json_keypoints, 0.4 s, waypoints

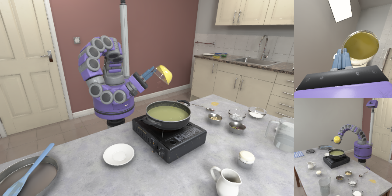R 560 6 391, 37 67 64, 43 49 -76, 5. Base. Camera 1213 -454 583, -77 50 -40, 54 84 0
{"arm": {"points": [515.3, -74.4, 314.2, 554.6, -0.1, 400.7, 565.2, 11.9, 382.1]}, "base": [0.0, 0.0, 0.000]}

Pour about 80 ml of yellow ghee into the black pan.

{"arm": {"points": [513.2, -73.4, 327.6, 548.6, 0.2, 416.1, 557.8, 10.4, 401.6]}, "base": [-0.1, 0.0, 0.000]}
